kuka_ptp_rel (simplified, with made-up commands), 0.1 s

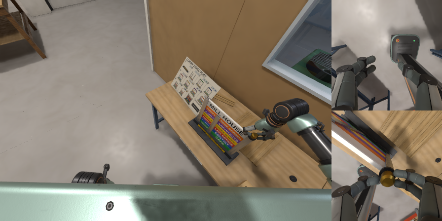R joints -7 54 111 54 -95 119, 386 -428 329, 0 0 -100, -20 -98 0, 27, tips 0 -23 129, 12 21 131, -12 21 130. L joints -52 4 139 1 -87 91, 152 251 241, 0 3 -100, -4 -100 -3, 49, tips 0 34 146, 12 -32 146, -12 -32 146. Torso joints 923. Base. Camera 122 0 943, 55 1 -83, 2 -100 0

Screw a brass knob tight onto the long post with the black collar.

R: PTP_REL {A1 0.00, A2 -0.01, A3 0.02, A4 -0.02, A5 -0.06, A6 -11.79}
R: GRIP(27.2)
R: SET_middle({middle_x 0.0, middle_y 0.9, middle_z 0.1})
L: GRIP(49.6)
